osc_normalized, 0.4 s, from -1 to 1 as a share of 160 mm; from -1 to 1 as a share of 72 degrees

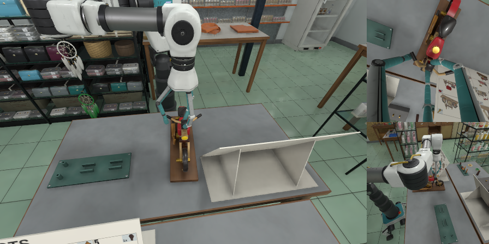R 605 -167 1019, -1 0 -100, 49 87 -1, 45, tips 0 -54 199, 14 6 201, -15 8 201. Base. Camera 967 -351 1411, -64 33 -69, 46 89 0

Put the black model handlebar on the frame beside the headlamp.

[0.001, 0.002, -0.102, 0.000, 0.000, 0.000, 0.66, 0.000, 0.000, 0.000, 0.000, 0.000, 0.000, 0.000, 0.000, 0.000, 0.000, 0.000, 0.000]
